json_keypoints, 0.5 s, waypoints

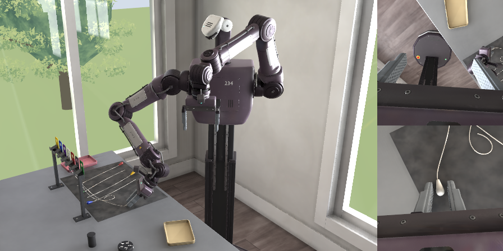R 321 -396 18, 20 -67 -72, -96 -28 0, 24. L 439 -67 445, 0 0 -100, 0 -100 0, 110. Camera 1940 54 1049, -92 -10 -37, -11 99 0
{"right": {"points": [297.5, -315.7, 104.1, 342.0, -389.4, 17.7, 300.0, -401.7, 17.7]}, "left": {"points": [439.2, -67.3, 564.8, 438.9, -132.0, 444.7, 439.0, -2.0, 445.0]}}

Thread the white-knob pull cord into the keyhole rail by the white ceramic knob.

{"right": {"points": [284.2, -323.9, 139.1, 343.2, -381.0, 48.9, 305.2, -403.0, 48.6]}, "left": {"points": [438.7, -66.9, 564.9, 438.6, -131.8, 444.9, 438.7, -1.8, 445.0]}}
